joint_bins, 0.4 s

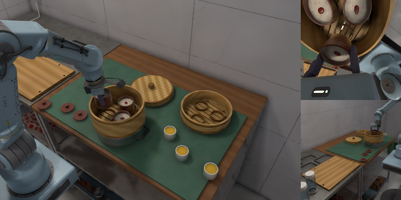R joints 83 14 76 132 -38 51 -135, 383 -94 198, 6 -7 -100, -75 -66 0, 65. Torso joints 481. Camera -89 -676 865, 59 44 -68, 58 -81 -3

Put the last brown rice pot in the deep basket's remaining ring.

75 151 78 146 86 94 189 195 128
